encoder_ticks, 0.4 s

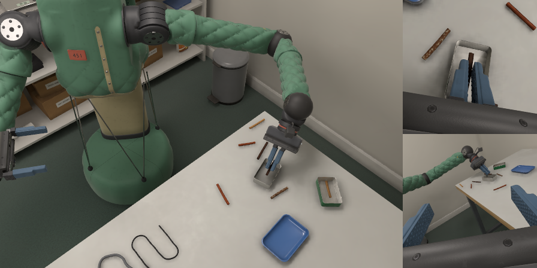R joints 41 21 -14 117 -71 76 -24, 656 -51 260, -14 99 -7, 99 13 -10, 110. L joints -21 73 31 114 -84 66 -26, 643 592 52, 52 -42 -74, -63 -78 0, 7. Torso joints 509. Camera 1217 294 949, -63 8 -77, 12 99 0
2513,2292,1893,3378,1243,2914,1779,110,1814,2875,2396,3343,1089,2797,1755,7,509

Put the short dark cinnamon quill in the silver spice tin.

2513,2292,1893,3379,1244,2914,1779,110,1807,2862,2376,3339,1075,2777,1740,7,509
